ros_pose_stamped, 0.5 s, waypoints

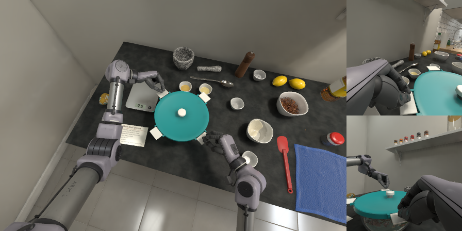R 401 -111 137, 34 70 -63, 85 6 52, 0, tips 15 41 124, 21 52 126, 5 50 125, -12 41 61, -27 38 55. L 626 113 137, -28 -59 -75, -82 55 -13, 0, tips 15 -41 124, 21 -51 125, 5 -49 125, -12 -41 60, -27 -38 55. Base. Head 7 66. Camera 219 7 758, 40 5 -91, 12 -99 0
right_pose: {position: {x: 0.4007, y: -0.1107, z: 0.1366}, orientation: {x: -0.539, y: -0.723, z: -0.424, w: 0.083}}
right_gripper: {position: 0.0000}
right_thumb: {thumb_x: 0.0148, thumb_y: 0.0411, thumb_z: 0.1242}
right_index: {index_x: 0.0208, index_y: 0.0516, index_z: 0.1257}
right_middle: {middle_x: 0.0050, middle_y: 0.0500, middle_z: 0.1245}
right_ring: {ring_x: -0.0115, ring_y: 0.0412, ring_z: 0.0605}
right_little: {little_x: -0.0273, little_y: 0.0384, little_z: 0.0548}
left_pose: {position: {x: 0.6257, y: 0.1130, z: 0.1372}, orientation: {x: 0.421, y: -0.837, z: 0.217, w: 0.275}}
left_gripper: {position: 0.0000}
left_thumb: {thumb_x: 0.0147, thumb_y: -0.0408, thumb_z: 0.1242}
left_index: {index_x: 0.0208, index_y: -0.0512, index_z: 0.1252}
left_middle: {middle_x: 0.0050, middle_y: -0.0488, middle_z: 0.1249}
left_ring: {ring_x: -0.0115, ring_y: -0.0412, ring_z: 0.0601}
left_little: {little_x: -0.0273, little_y: -0.0384, little_z: 0.0545}
base: {forward: 0.0000, left: 0.0000, turn_left: 0.000}
head: {pan: 0.121, tilt: 1.151}

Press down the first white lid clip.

right_pose: {position: {x: 0.4022, y: -0.1107, z: 0.1060}, orientation: {x: -0.539, y: -0.723, z: -0.424, w: 0.082}}
right_thumb: {thumb_x: 0.0155, thumb_y: 0.0499, thumb_z: 0.1212}
right_index: {index_x: 0.0208, index_y: 0.0457, index_z: 0.1240}
right_middle: {middle_x: 0.0050, middle_y: 0.0480, middle_z: 0.1235}
right_ring: {ring_x: -0.0114, ring_y: 0.0413, ring_z: 0.0606}
right_little: {little_x: -0.0273, little_y: 0.0384, little_z: 0.0558}
left_pose: {position: {x: 0.6290, y: 0.1149, z: 0.1065}, orientation: {x: 0.421, y: -0.837, z: 0.217, w: 0.275}}
left_thumb: {thumb_x: 0.0156, thumb_y: -0.0438, thumb_z: 0.1231}
left_index: {index_x: 0.0207, index_y: -0.0491, index_z: 0.1244}
left_middle: {middle_x: 0.0050, middle_y: -0.0479, middle_z: 0.1245}
left_ring: {ring_x: -0.0114, ring_y: -0.0413, ring_z: 0.0601}
left_little: {little_x: -0.0271, little_y: -0.0384, little_z: 0.0545}
base: {forward: -0.0002, left: -0.0002, turn_left: 0.000}
